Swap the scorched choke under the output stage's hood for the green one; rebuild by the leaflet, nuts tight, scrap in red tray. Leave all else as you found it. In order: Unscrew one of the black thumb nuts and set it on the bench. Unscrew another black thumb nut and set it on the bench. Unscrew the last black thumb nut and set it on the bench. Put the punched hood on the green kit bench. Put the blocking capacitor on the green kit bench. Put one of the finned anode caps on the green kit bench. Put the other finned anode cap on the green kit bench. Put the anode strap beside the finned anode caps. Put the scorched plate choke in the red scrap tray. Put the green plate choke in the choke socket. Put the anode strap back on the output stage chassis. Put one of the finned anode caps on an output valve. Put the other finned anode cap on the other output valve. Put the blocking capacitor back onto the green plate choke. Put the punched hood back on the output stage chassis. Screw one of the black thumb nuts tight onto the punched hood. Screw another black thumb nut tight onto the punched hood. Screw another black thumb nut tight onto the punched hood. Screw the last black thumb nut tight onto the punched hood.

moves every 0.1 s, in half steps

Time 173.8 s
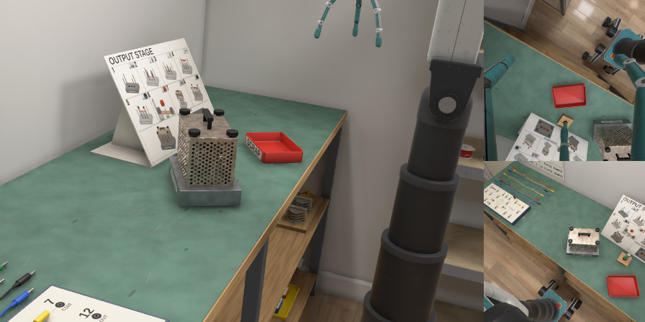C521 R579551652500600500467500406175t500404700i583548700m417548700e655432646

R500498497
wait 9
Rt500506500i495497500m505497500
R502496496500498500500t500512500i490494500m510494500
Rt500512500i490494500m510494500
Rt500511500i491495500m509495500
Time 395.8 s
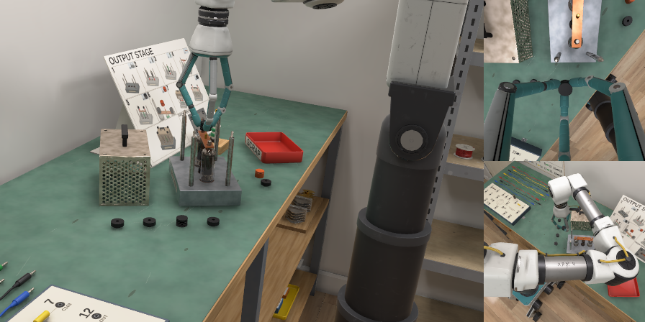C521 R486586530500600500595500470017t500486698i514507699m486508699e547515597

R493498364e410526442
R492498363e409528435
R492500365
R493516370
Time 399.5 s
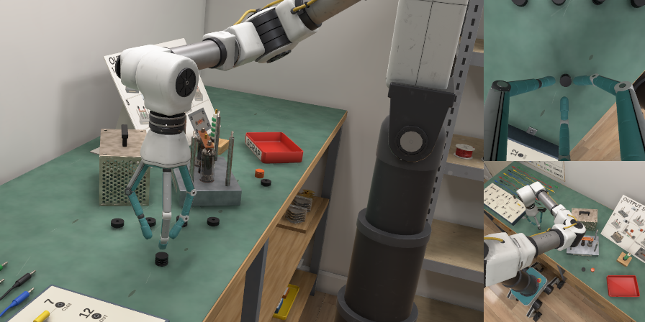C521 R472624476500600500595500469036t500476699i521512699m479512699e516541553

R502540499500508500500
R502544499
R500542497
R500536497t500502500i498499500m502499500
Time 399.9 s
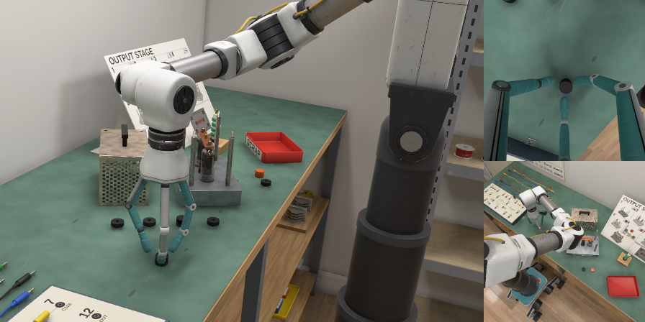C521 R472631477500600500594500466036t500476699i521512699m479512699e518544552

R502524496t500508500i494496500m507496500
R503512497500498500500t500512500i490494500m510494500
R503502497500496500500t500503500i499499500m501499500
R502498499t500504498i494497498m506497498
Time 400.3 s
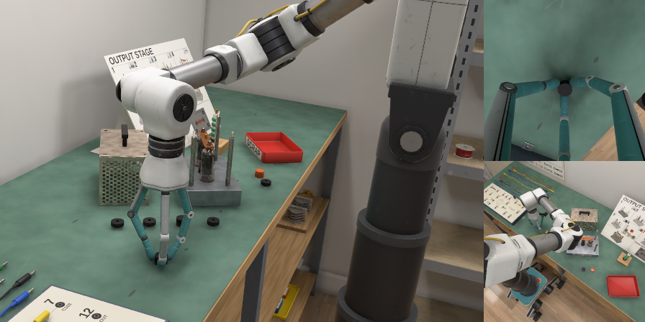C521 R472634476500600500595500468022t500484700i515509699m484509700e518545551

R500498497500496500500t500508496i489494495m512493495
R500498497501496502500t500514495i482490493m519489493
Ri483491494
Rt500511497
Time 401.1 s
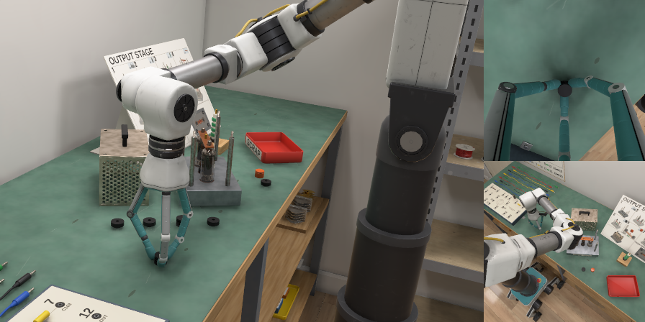C521 R472634476500600500595500469017t500486698i513507699m485508699e518545551

R515460519
R533458550
R553476575499500498500
R557498583i483494494
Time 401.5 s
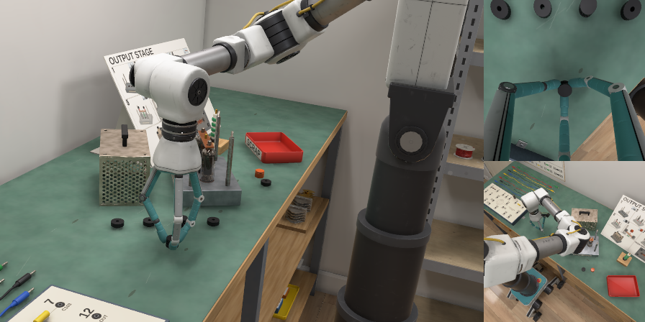C521 R478628485499600500595501469017t500486698i513507699m485508699e522542559

R548516569
R530528540
R514532517502500499500
R504524502
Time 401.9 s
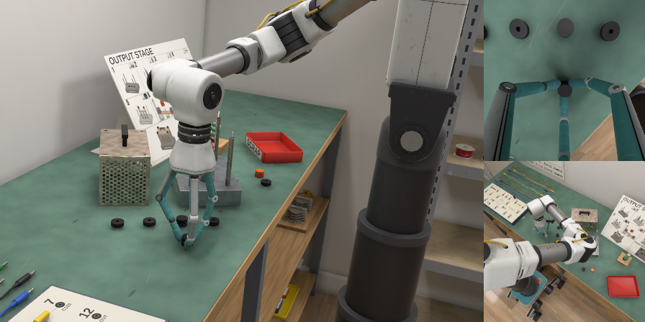C521 R483633493500600500595500469017t500487698i512508699m485508699e529542567

hold
hold
hold
hold
R500498497500498500500t500505499i492496497m510495497
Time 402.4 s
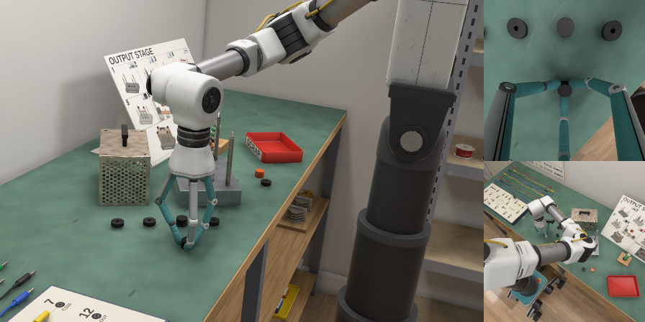C521 R483634493500600500595500469017t500487698i512508699m485508699e529543566

Rt500501500i500500501m500500501
R502498499500496500500t500499500i501501500m499500500
R502498499500496500500t500499500i501501500m499501500
R502498499500496500500t500498499i501501499m499501499
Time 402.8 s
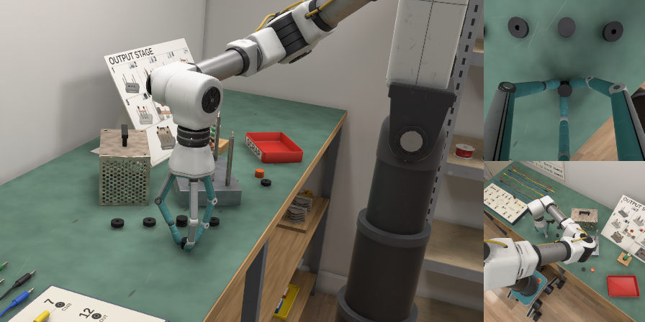C521 R483634493500600500596500471021t500485698i514509699m483509700e529543567

R500494497500496500500t500497500i502501500m498501500
R500476497501500502500t500493500i506503500m495503500
R500454497501504502500t500493501m496502500
R502426499500502500500t500495501m498502500
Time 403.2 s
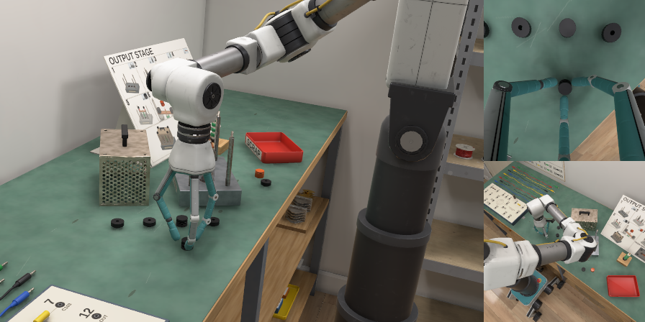C521 R483631492500600500596500472032t500478698i519511699m479511700e528542567

R502404499500498500500t500498501i502501501
R502388499500492500500
R502380499500488500500t500499500
R500376497502486499500
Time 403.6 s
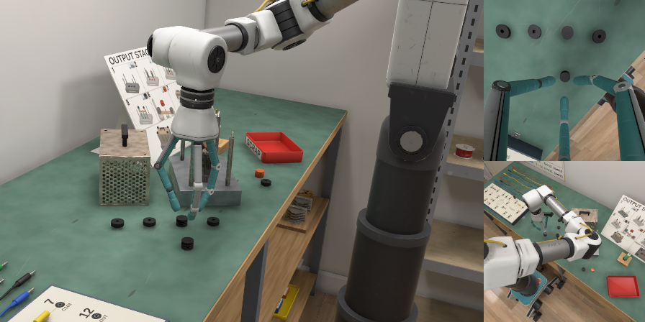C521 R483614493499600500597501474035t500476699i521512700m479512699e526535571

R501374502502486499500t500499500i501500500m499501500
R503378516502484499500t500499500
R505390537502482499500
R505416570502480499500
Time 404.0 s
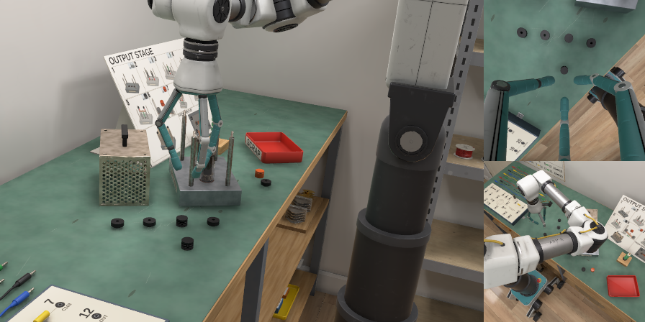C521 R483593495499600500599501484037t500475699i522512700m478513700e522526575

R507446597499480498500
R507472617499480498500
R506486626500480500500
R508494627502480499500
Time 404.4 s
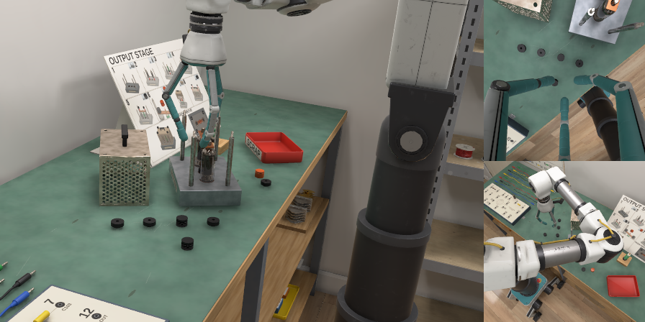C521 R484586513500600499600500495038t500475699i522512700m478513700e533519588

R508498627502480499500
R506498626500480500500
R508498627500482500500
R509498626500482500500e590458548
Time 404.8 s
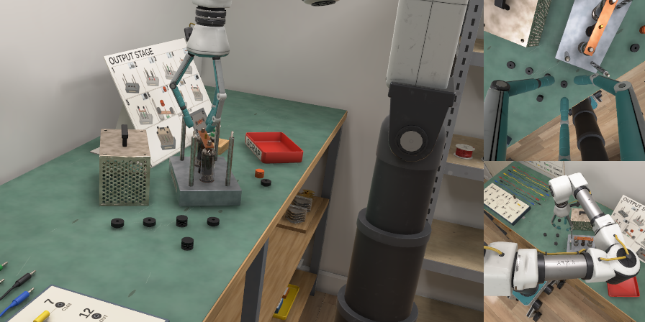C521 R485586536500600499600500507038t500475699i522512700m478513700e548513598

R509498626502482499500
R505498621503482500500
R505500611501482502500
R505508586501486502500
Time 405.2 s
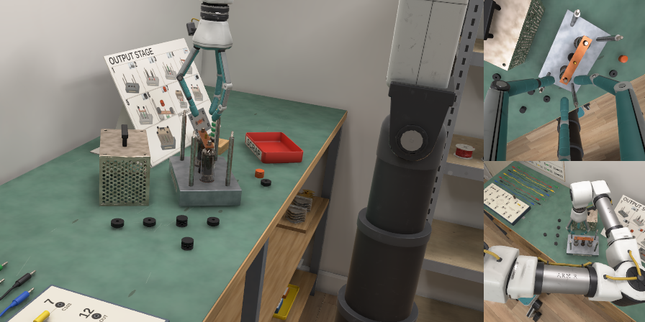C521 R487586557500600500598500518038t500475699i522512700m478513700e561507604

R506518555
R503518526
hold
hold
